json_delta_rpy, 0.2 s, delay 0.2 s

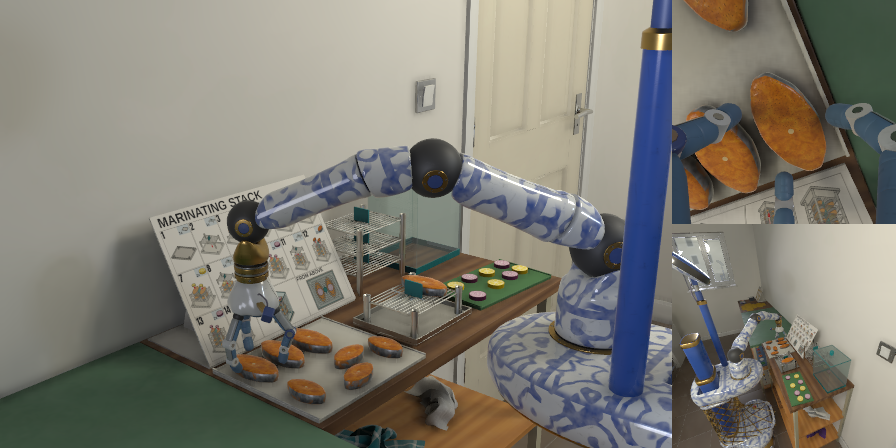R 513 406 43, -1 -1 -100, 83 55 -1, 78, tips 0 -48 147, 41 23 147, -40 24 146. Base. Camera -463 1278 704, 63 -71 -30, -75 -66 -1

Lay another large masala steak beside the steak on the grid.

{"arm": {"position": {"x": -0.2, "y": 0.1, "z": -0.9}, "thumb": {"thumb_x": 0.0, "thumb_y": 1.5, "thumb_z": 0.0}, "index": {"index_x": -1.1, "index_y": -0.6, "index_z": 0.0}, "middle": {"middle_x": 1.3, "middle_y": 0.0, "middle_z": 0.0}}}
